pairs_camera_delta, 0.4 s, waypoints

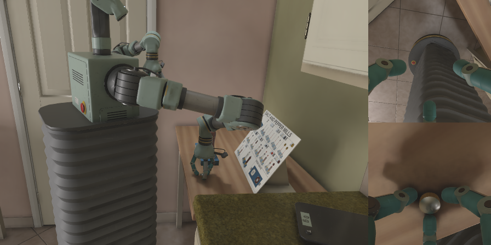R 83 229 1153, -5 94 32, -82 15 -55, 35, tips 0 -26 147, 22 12 146, -22 13 147. L -164 -172 1335, -4 94 33, 100 4 1, 65, tips 0 40 146, 35 -20 146, -35 -20 146. Base. Camera 605, 4 -94 -33

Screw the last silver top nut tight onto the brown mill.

R: position x=+0 y=+1 z=+1 rotation rx=+0.1 ry=+0.0 rz=-0.1 grip=-10 thumb thumb_x=+0 thumb_y=+6 thumb_z=+0 index index_x=-4 index_y=-2 index_z=+0 middle middle_x=+4 middle_y=-3 middle_z=+0 | L: position x=+0 y=+0 z=+0 grip=+1 thumb thumb_x=+0 thumb_y=+0 thumb_z=+0 index index_x=+0 index_y=+0 index_z=+0 middle middle_x=-1 middle_y=+0 middle_z=+0 | base forward=+0 left=+0 turn_left=+0.0
